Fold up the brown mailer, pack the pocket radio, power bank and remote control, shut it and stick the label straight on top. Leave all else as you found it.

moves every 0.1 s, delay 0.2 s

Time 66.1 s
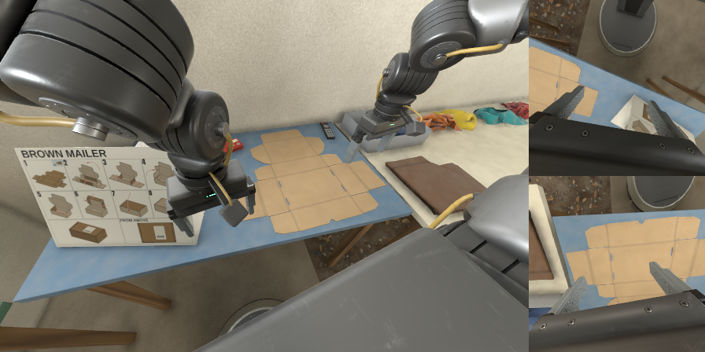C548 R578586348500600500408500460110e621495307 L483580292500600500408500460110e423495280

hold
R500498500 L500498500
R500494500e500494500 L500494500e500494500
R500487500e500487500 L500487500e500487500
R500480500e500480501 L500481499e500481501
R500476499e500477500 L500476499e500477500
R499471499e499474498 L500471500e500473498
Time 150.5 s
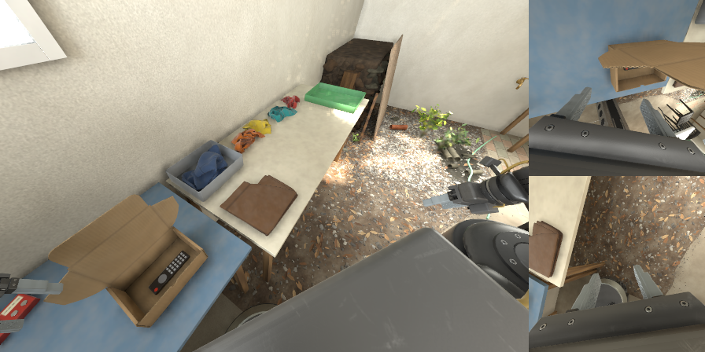C548 R636616326481592534598520499059e655549241 L378620257535593512569466564086e350549186

L441524465497494508503
L441526466498493510500
L442527468499493512500
L441528469500493513500
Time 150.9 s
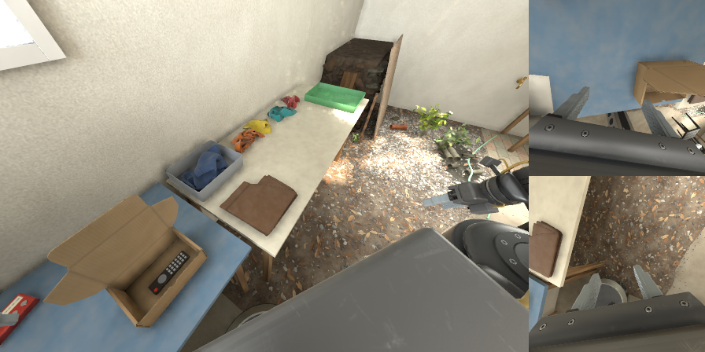C548 R636616326481592534598520499059e656549241 L356629243525596511566475571092e353553177

L441529469500493513503
L441530471501492514500
L441532472502492516500e506508488
L441535473502491517500e505508491
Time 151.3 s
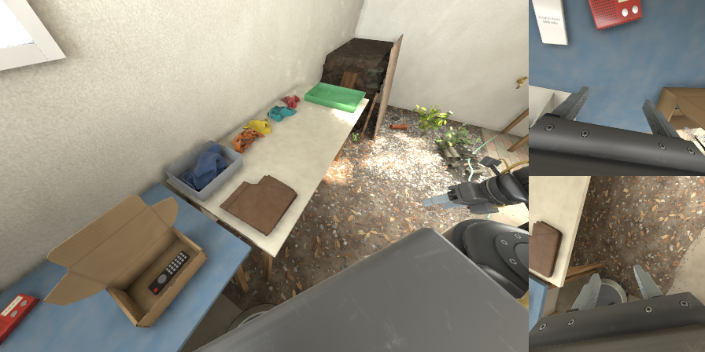C548 R636616326481592534598520499059e655549241 L333640231509599513562485577095e355555171

L442535475503491517500e502505495
L443536475503491518500e499500502
L446537476503492517500e496500509
L460540483502495513500
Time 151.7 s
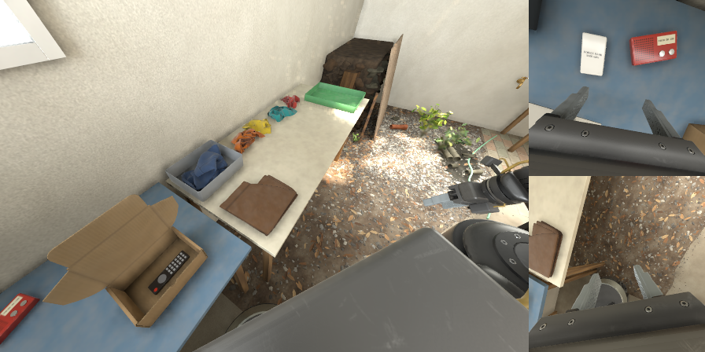C548 R636616326481592534598520499059e655549241 L311653221486598516555494583095e356557170

L477542491502497508500
L491530497
hold
hold
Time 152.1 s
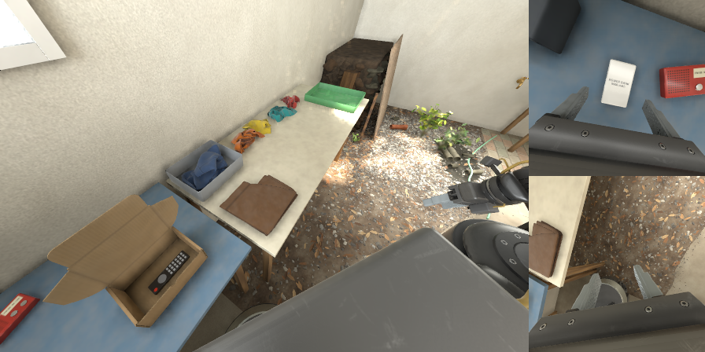C548 R636616326481592534598520499059e655549241 L298667216472595517550499587095e353558177

hold
L500500500
L495504504500501500497
L488510511
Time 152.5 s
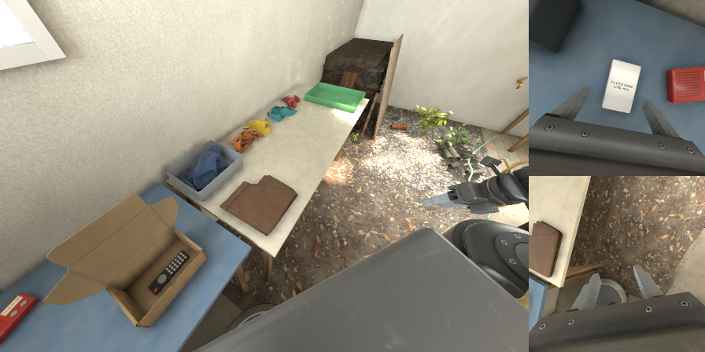C548 R636616326481592534598520499059e655549241 L297670215470594517549499587095e352559179

L487516513499502500491
L493520509e496516523
L499517503e499514511
L501510499
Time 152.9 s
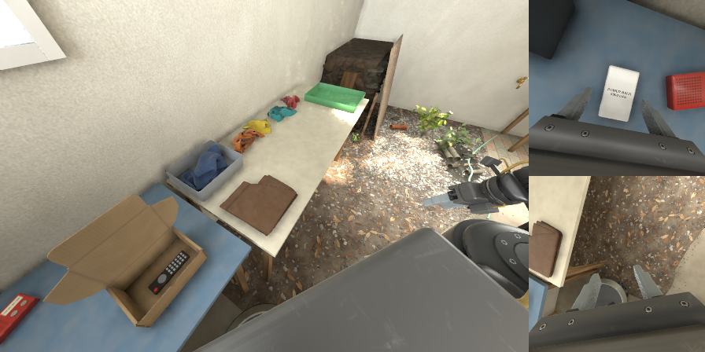C548 R636616326481592534598520499059e655549241 L294674218471594518551500586084e351561186

hold
hold
L500499501501500500464
hold
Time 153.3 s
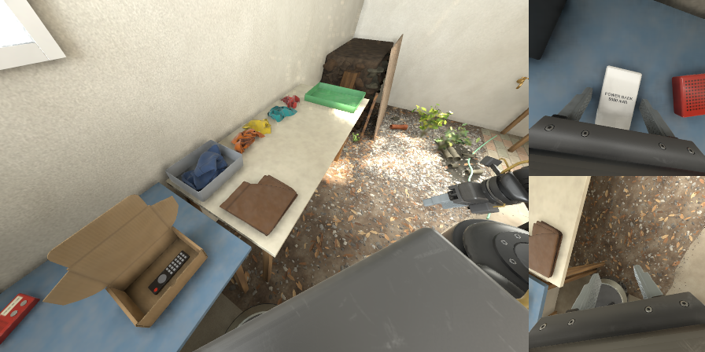C548 R636616326481592534598520499059e655549242 L293678219471594517551500586084e351565189

L500500500500500500500
hold
hold
hold
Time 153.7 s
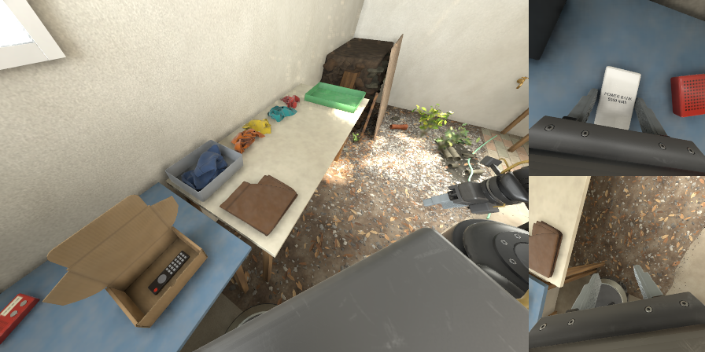C548 R636616326481592534598520499059e655549241 L293678219471594518551500586060e351565189

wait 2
L500490500
L500481500
L499474500
L501475500
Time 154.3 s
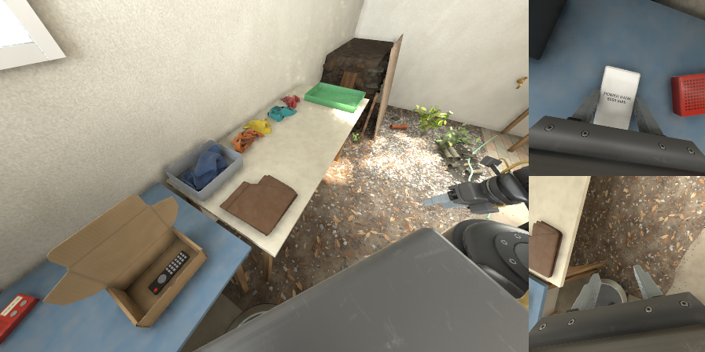C548 R636616326481592534598520499059e656549241 L293676219471594518551500586059e351562186

L500483499
L500493500
hold
hold
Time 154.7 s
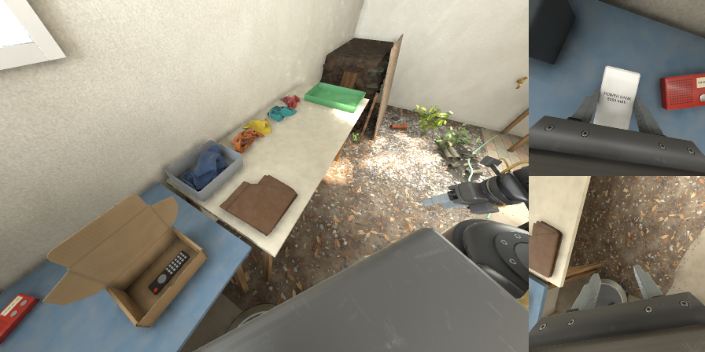C548 R636616326481592534598520499059e655549241 L293668219471594518551500586059e352560182

hold
hold
B500500509
L500499500 B500500521
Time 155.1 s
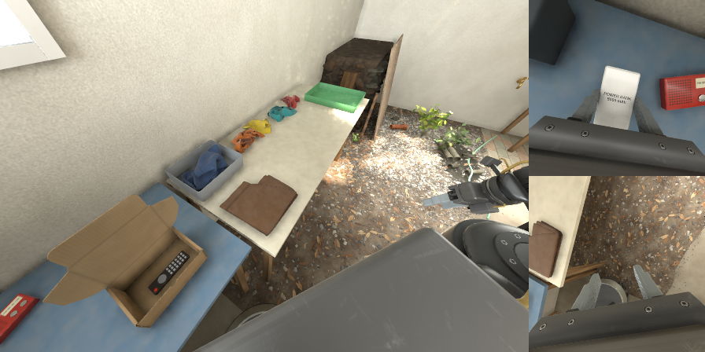C548 R636616326481592534598520499059e656549241 L293668219471594518551500586059e352560182

R499500501 L500499498 B500500528
B500500521
L500500501
R502500499
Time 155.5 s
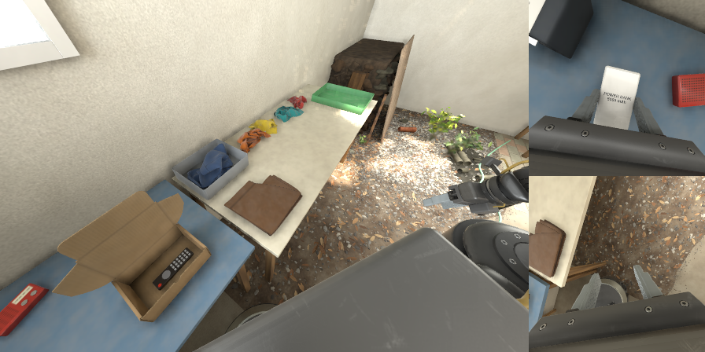C548 R636616326481592534598520499059e655549242 L293668218471594518551500586059e352559180

hold
hold
hold
hold
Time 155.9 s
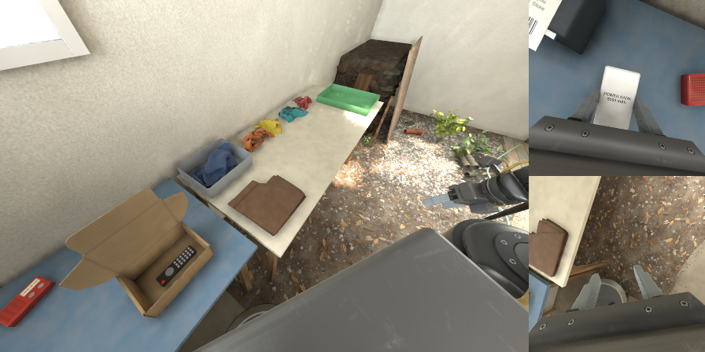C548 R636616326481592534598520499059e655549241 L293668219471594518551500586059e352560182

L522494512501508500500
L544486524501516500500
L557481531501521501500
L557481531501522500500
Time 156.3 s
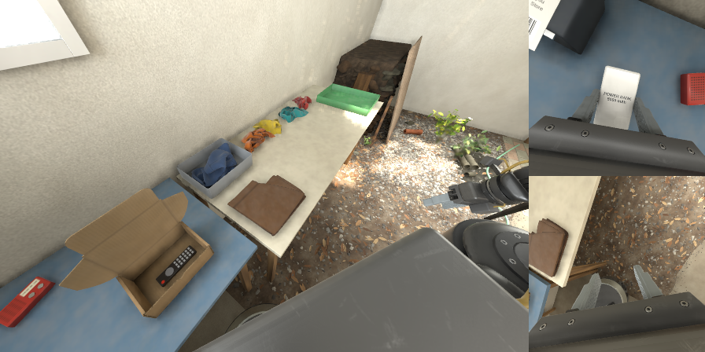C548 R636616326481592534598520499059e656549241 L296668220472594519554500584059e353559180

L557482531502523500500
L557483530502523500500
L559484527502524500500
L562484525501526500500
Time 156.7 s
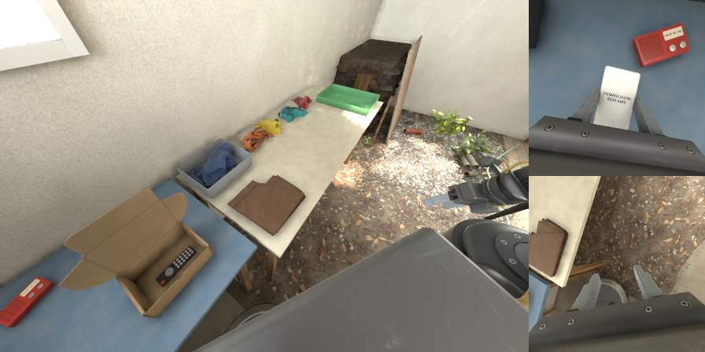C548 R636616326481592534598520499059e655549241 L317661232477593528576499565059e355556171

L563484522501528501500
L563485520501528501500
L563487518501529501500
L565489516501530500500
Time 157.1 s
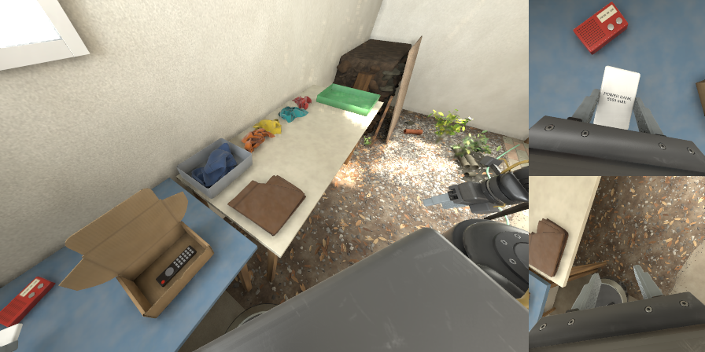C548 R636616326481592534598520499059e655549241 L341654242487593535594500535059e357555167

L565491517500531500500
L565493518500530500500
L563495523500527501500
L560498528499524501500
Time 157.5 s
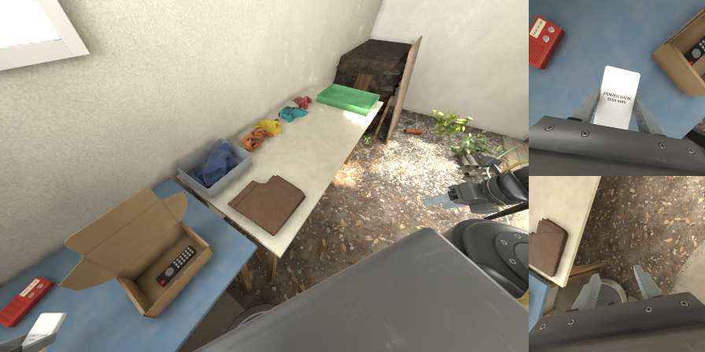C548 R636616326481592534598520499059e655549241 L370650250503592538600501490059e355555172

L556500534499521500500e484510566
L552501538498517500500
L547501543499514500500
L545502546499511500500
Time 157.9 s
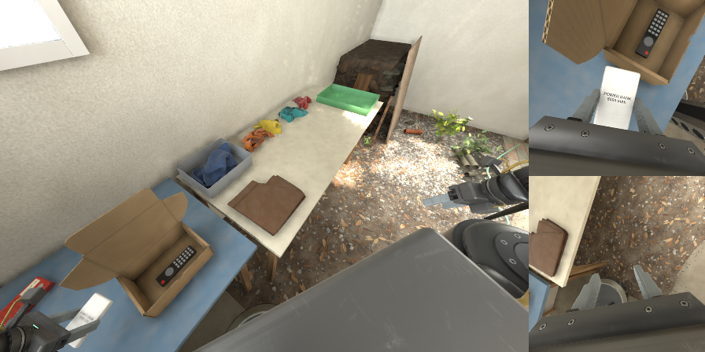C548 R636616326481592534598520499059e655549241 L393649261514593535591502459059e349559196

L542502549499508500500e508505587
L540501551498507500500e515502586
L539501552498506500500e521502580
L537501548499506500500e524502568
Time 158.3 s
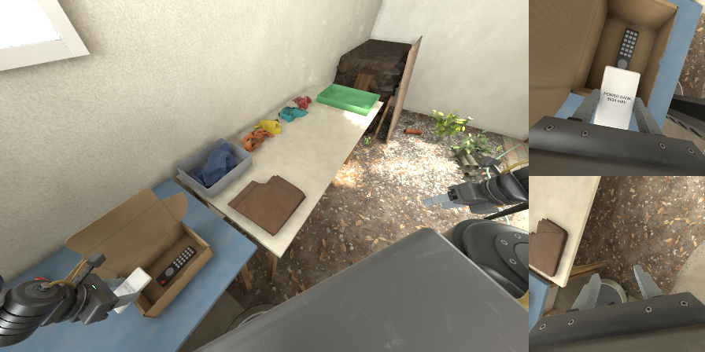C548 R636616326481592534598520499059e655549241 L409650277518593531585501448059e350562221

L524500531
L510499513
hold
hold
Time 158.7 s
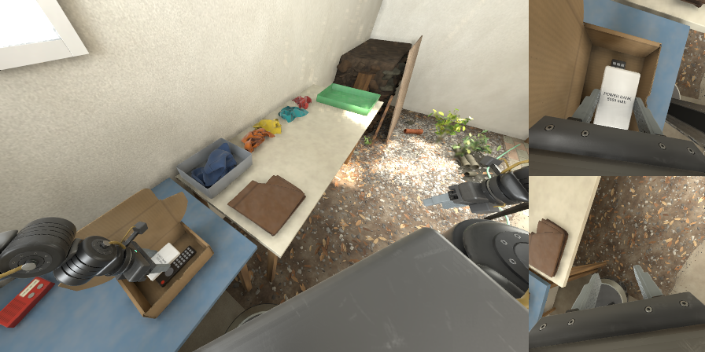C548 R636616325481592534598520499059e655548241 L422650295520594527581500441059e358562248

hold
hold
L497519500
L493538499
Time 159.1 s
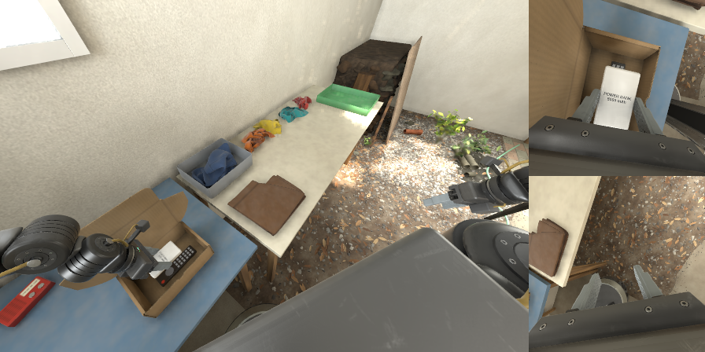C548 R636616326481592534598520499059e656549241 L422650296520594528581500441059e358562249

L493550498
L495547499
L499537499
L500525500500500500515
